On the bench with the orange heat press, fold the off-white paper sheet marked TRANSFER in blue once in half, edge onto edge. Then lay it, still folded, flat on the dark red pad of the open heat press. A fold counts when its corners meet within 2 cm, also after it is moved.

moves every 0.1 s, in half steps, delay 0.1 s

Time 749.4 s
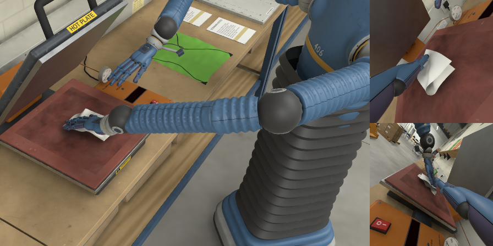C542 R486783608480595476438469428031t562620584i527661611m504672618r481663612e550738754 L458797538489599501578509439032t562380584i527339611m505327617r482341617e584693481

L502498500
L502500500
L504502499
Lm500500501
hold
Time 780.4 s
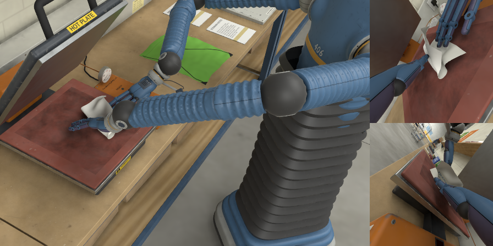C542 R484803588468595494433473430030t562620584i528659613m504672617r481663612e540752729 L461794532488599488573501432031t562380584i527339611m504328618r482341617e584681484

R506488491496504499500i500500499
R508490488496504499500i499502497
R508492488496504501500
R507494486498506500500i500502498
R509496486498506500500i500501499
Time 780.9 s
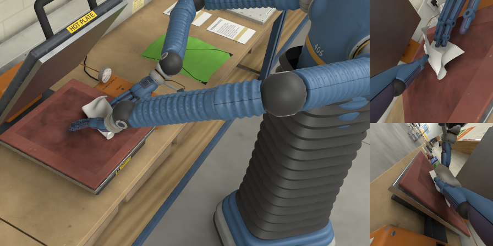C542 R485801586469595492431472434030t562620584i527660612m504672617r481663612e540754728 L461794532488599488573501432031t562380584i527339611m504328618r482341617e584681484

R507496484498506500500
R507496484496506501500
R509496484496506501500
R509496486498506500500
R507496486498504500500
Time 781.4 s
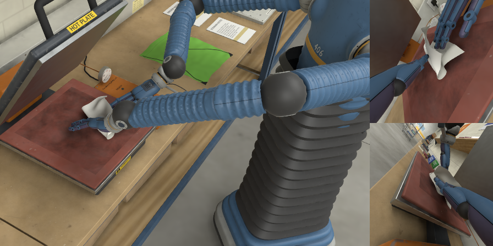C542 R487801581469595491427470439031t562620584i527661611m504672617r481663612e539757723 L461794532488599488573501432031t562380584i527339611m504328618r482341617e584681484

R507496484498504500500
R507496484498504500500
R507496484500504502500
R505498485500504502500
R507498484500504502500
